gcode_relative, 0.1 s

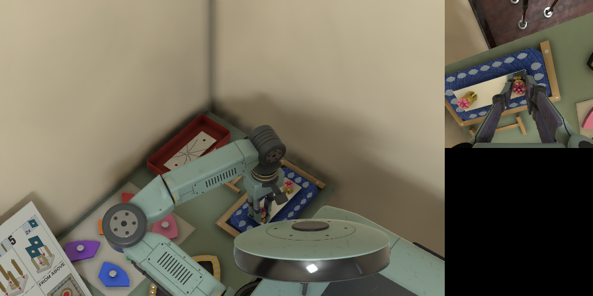R 436 -324 56, 0 0 -100, 38 92 0, 25. Base. Camera -103 618 1559, 37 -53 -76, -81 -58 1

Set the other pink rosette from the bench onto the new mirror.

G91 G1 X0.0 Y0.0 Z0.0 A0.0 B0.0 C-11.6 S16.8
